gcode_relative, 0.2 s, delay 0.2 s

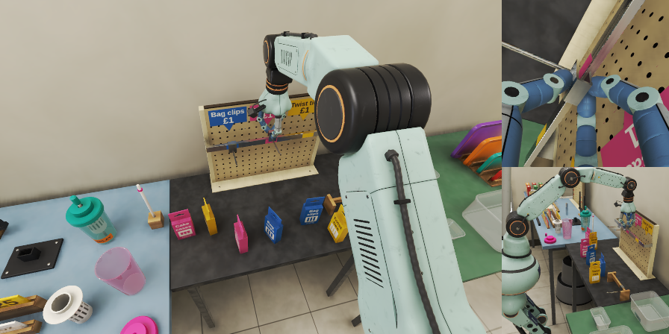R 633 -20 269, 9 0 -100, 100 -1 9, 10, tips 0 -21 149, 8 5 147, -7 5 147. Base. Camera 50 191 739, 67 -16 -72, -24 -97 0

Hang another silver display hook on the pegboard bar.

G91 G1 X6.3 Y-0.2 Z-3.4 A-0.5 B0.2 C-0.5 S0.0
